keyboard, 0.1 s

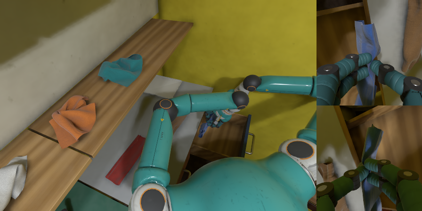R 288 753 701, -33 90 27, 68 43 -60, 0, tips 0 -10 145, 12 1 146, -12 3 146. L 204 751 605, -33 90 29, -68 -44 58, 0, tips 0 10 145, 12 -4 146, -12 -6 147. Base. Camera 1659, -5 71 70, 100 7 0

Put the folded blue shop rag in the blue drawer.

R> a1 f3 w5 q2 j1 L> d4 f4 w1 q3
